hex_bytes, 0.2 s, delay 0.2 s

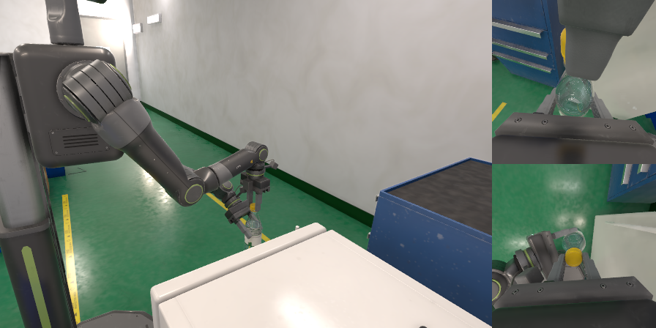R 48 516 954, 1 100 1, 65 0 -76, 32. L 55 628 954, 62 60 -51, -65 1 -76, 58. Camera 1342, 1 35 94, 100 -4 0

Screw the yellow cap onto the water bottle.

8027F880C7FF805D54C29800800800800800800810
